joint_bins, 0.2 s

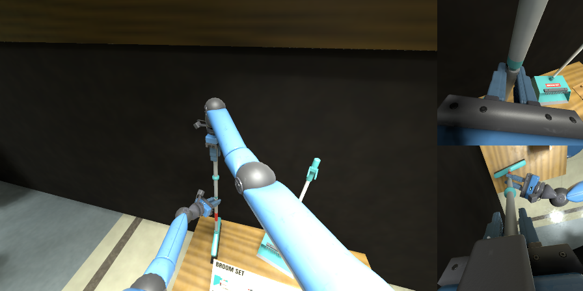R joints -20 79 31 0 -110 129, 713 15 758, 0 0 -100, -94 33 0, 30. L joints -7 25 53 69 -38 99, 715 13 444, 66 -65 -37, -70 -71 0, 18. Torso joints 833. Base. Head 0 34. Camera 119 0 1221, 82 0 -57, 0 -100 0

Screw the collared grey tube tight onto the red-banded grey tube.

128 127 129 128 127 37 81 128 128 128 128 128 128 1 128 128 128 128 128 128
